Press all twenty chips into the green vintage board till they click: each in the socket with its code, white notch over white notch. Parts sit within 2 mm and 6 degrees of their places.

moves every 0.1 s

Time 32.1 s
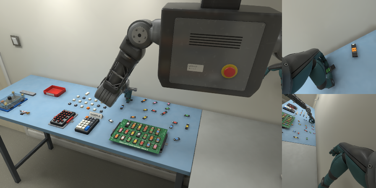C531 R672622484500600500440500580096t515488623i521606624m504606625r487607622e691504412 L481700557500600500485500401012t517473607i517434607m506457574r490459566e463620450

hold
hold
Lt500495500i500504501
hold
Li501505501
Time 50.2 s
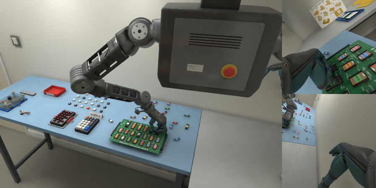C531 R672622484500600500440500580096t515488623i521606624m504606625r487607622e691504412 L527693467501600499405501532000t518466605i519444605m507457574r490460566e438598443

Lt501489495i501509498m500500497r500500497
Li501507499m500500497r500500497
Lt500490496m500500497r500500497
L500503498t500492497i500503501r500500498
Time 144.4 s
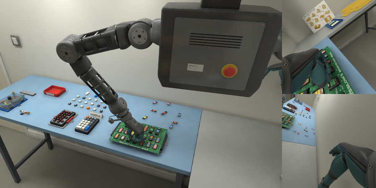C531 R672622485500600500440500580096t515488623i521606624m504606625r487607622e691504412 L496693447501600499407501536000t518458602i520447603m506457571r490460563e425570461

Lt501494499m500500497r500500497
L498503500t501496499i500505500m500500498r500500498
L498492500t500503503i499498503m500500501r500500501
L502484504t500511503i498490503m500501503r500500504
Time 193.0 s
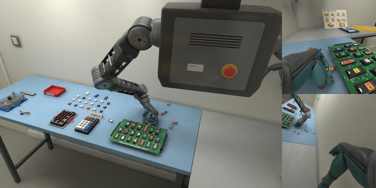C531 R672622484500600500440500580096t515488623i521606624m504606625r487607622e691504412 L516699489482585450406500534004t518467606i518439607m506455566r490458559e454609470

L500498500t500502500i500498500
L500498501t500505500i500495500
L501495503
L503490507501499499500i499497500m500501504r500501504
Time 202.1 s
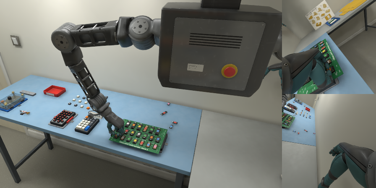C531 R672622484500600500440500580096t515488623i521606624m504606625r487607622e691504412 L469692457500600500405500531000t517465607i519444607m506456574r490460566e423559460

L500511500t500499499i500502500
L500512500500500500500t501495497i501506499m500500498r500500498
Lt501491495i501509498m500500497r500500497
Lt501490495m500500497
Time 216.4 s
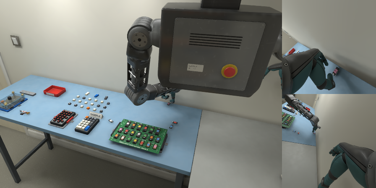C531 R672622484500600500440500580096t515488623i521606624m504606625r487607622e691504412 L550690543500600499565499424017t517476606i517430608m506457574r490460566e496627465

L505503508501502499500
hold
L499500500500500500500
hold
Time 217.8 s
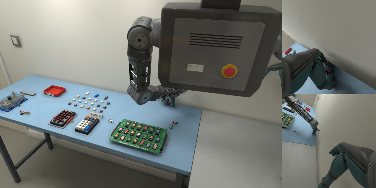C531 R672622484500600500440500580096t515488623i521606624m504606625r487607622e691504412 L551699544501600500565499424017t517476606i517430608m506457574r490460566e500627466

L500503499
hold
hold
Lt500489500i501511500
Lt500498500i500502500r500500499
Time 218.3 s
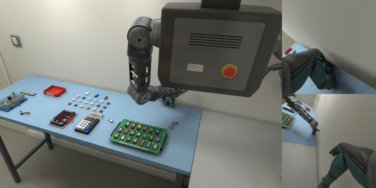C531 R672622485500600500440500580096t515488623i521606624m504606625r487607622e691504412 L550699544501600500565500424015t517474606i517432608m506457574r490460566e500627466

Lt500498499i500503499m500500497r500500497
Lt500499499i500501499
Lm500500497r500500497
Lm500500497r500500497
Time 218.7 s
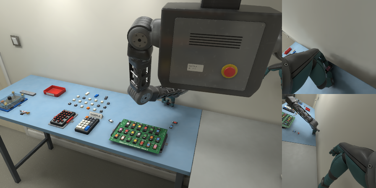C531 R672622484500600500440500580096t515488623i521606624m504606625r487607622e691504412 L551700544501600500565499424008t517469606i518436607m506457571r490460562e500627466

Lt500498500i500502500m500500497r500500497
Lt501498500m500500497
L500497500i500502500r500499498
L500491500i500502500m500499498
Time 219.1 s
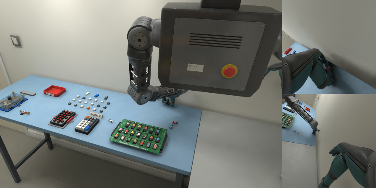C531 R672622484500600500440500580096t515488623i521606624m504606625r487607622e691504412 L551699544501600500565499424005t518468606i518438607m506457567r490459559e499627466

L500484501t500498500i500502500
L500480501i500502500
L499478495497504498500t499497501i500503501m500501508r500501507
L497482490494508496500t500499500i500501500m500501507
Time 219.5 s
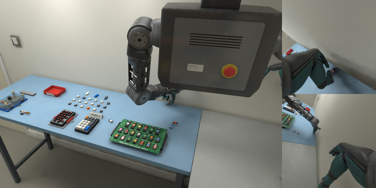C531 R673622484500600500440500580096t515488623i521606624m504606625r487607622e691504412 L551691543502600498563497422003t518466606i518440607m506456568r490459560e497627465

L496491492m500500507e484499498
Lt500499499i500502499m500499501r500500501
L501499501500500499500t500502500i500500501m500500501r500500501
L501500500t500499500i500502500m500500499r500500499
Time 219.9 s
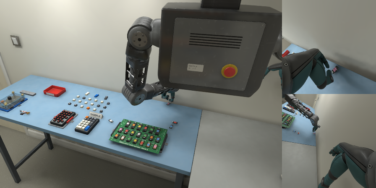C531 R672622484500600500440500580096t515488623i521606624m504606625r487607622e691504412 L550689541505600494559493419001t518465606i518441607m506456573r490460566e493627464

Lt500501501i500500501m499500500
L500501501501499501500m500500501r500500501
L501505504504497503500t500503500i500497500r500500501
L502510506505495504500t500505501i499494500
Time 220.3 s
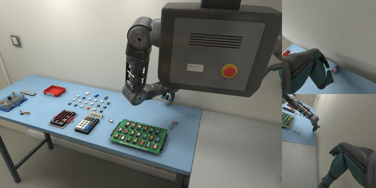C531 R672622484500600500440500580096t515488623i521606624m504606625r487607622e691504412 L550690542502600498561497421004t517467606i518440608m506457574r490460566e496627465

L502515506503495503500t500507502i499493500
L500517505501496501500t500505500i499495500
L499517504
L500515502
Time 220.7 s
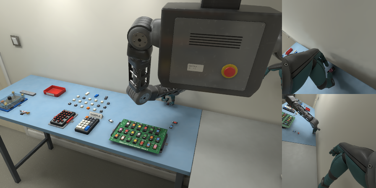C531 R672622484500600500440500580096t515488623i521606624m504606625r487607622e691504412 L550697544501600500565499424012t517472607i517434608m506457574r490460566e499627466

L500511500
L500507500
hold
hold
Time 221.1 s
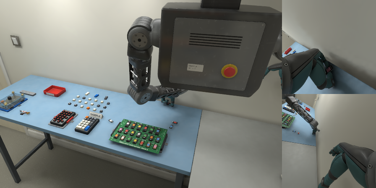C531 R672622484500600500440500580096t515488623i521606624m504606625r487607622e691504412 L550700544501600500565499424012t517473606i517434607m506457574r490460566e500627466

Lt500498500i500501501
Lt500495500i500504501
hold
Lt500496500i501505500
Li501505500
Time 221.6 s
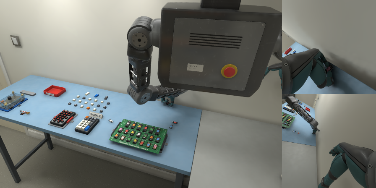C531 R672622485500600500440500580096t515488623i521606624m504606625r487607622e691504412 L550699545501600500565500424006t518468606i518437608m506457574r490460566e500627466

hold
Lt500502500i500501500
Lt500500499i500502499m500500497r500500498
Lr500500497
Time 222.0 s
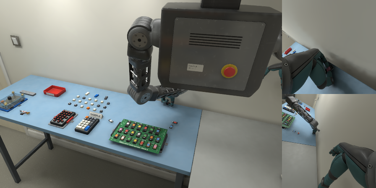C531 R672622485500600500440500580096t515488623i521606624m504606625r487607622e691504412 L550699545501600500565500424006t517469606i518439607m506457574r490460566e500627466

Lt500497499i500503499m500500497r500500497
Lm500500497r500500497
L501500498m500500497r500500497
L500498498i500503499m500500497r500500497
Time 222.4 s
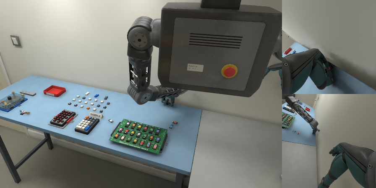C531 R672622485500600500440500580096t515488623i521606624m504606625r487607622e691504412 L550700544501600500565499424004t517468606i518440607m506457570r490460562e500627466

L500494499m500500497r500499498
L499490501m500499498r500499498
L500485501i500503499
L500481500
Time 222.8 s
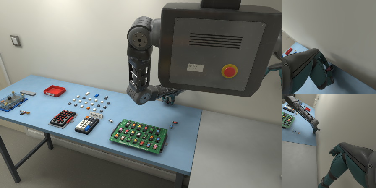C531 R672622484500600500440500580096t515488623i521606624m504606625r487607622e691504412 L550696544501600500565499424004t517467606i518440607m506456567r490459559e499627466

L498478493496505497500
L494478484490512493500e470499493
L488481468483524491500e453496489
L485485454478535490500e443491487
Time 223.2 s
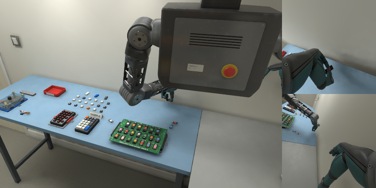C531 R672622484500600500440500580096t515488623i521606624m504606625r487607622e691504411 L548687537508599486549484415004t517467606i518440608m506456567r490459559e487626462

L484490444477542492500e444486489
L485494441478544495500e451483494
L486496441482544499500e459482498
L486498440486544501500
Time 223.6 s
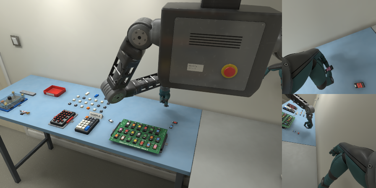C531 R672622484500600500440500580096t515488623i521606624m504606625r487607622e691504412 L541683511495589455491455411004t517467606i518440608m506456567r490459559e466620459

L486499439491544502500
L486500437495544502500
L485501437499544500500
L485502437502544496500
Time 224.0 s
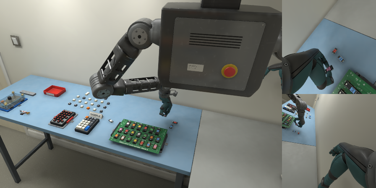C531 R672622484500600500440500580096t515488623i521606624m504606625r487607622e691504412 L534682485465586462442449437004t517467606i518440608m506456567r490459559e453612457

L484503437504544492500
L483503436505543488500
L482506436504543483500
L481509437502543478500
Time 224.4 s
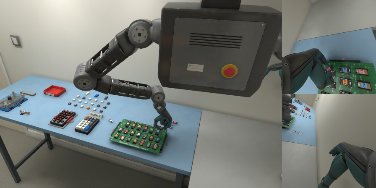C531 R672622484500600500440500580096t515488623i521606624m504606625r487607622e691504412 L527684460466594493408465484004t517467606i518440608m506456567r490459559e437597452

L482510445500538477500
L485511456497531479500
L490510471496521483500
L494507485497512488500
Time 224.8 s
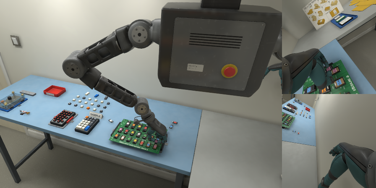C531 R672622484500600500440500580096t515488623i521606624m504606625r487607622e691504412 L523688440495600501404495529004t517467606i518440608m506456567r490459559e430585456

L497504494498506494500
hold
hold
hold
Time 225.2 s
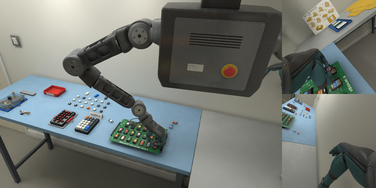C531 R672622484500600500440500580096t515488623i521606624m504606625r487607622e691504412 L522689438500600500406500534004t517467606i518440608m506456567r490459559e430585458

hold
L500505501500503500500
L499508501500507499500
L500508501500506499500
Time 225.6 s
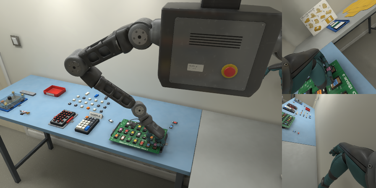C531 R672622484500600500440500580096t515488623i521606624m504606625r487607622e691504412 L522691439501600500408501540004t517467606i518440608m506456567r490459559e431586460

L500506501499503500500
L500505499
L500503500
hold
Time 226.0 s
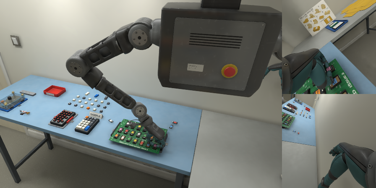C531 R672622484500600500440500580096t515488623i521606624m504606625r487607622e691504412 L522693439501600499409501541004t517467606i518440608m506456567r490459559e432587461

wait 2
Li500502499
Lt500500499i500501500
Lt500502500i500498500
L500500500501500500500t500504501i500496500
